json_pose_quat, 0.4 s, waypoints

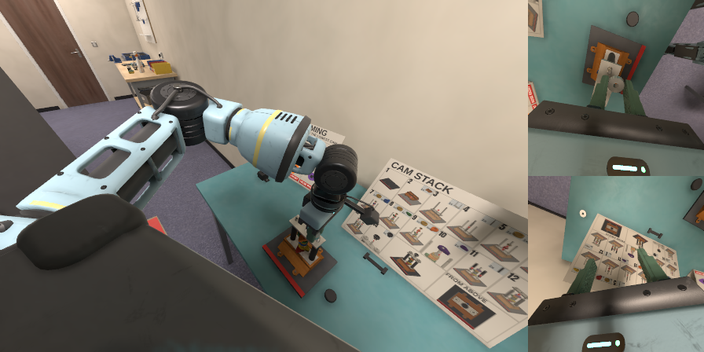R 445 -345 320, 0 0 -100, -18 98 0, 70. L 377 38 192, 0 -1 -100, -94 35 0, 26. Base. Camera 94 39 596, 68 35 -65, 46 -89 0
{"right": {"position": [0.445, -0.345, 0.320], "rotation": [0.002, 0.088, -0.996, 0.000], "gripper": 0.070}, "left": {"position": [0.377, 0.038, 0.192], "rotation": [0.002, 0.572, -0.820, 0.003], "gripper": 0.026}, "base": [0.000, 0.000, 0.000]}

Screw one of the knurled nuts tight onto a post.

{"right": {"position": [0.446, -0.345, 0.319]}, "left": {"position": [0.386, 0.024, 0.186], "rotation": [0.001, 0.571, -0.821, 0.002], "gripper": 0.019}}
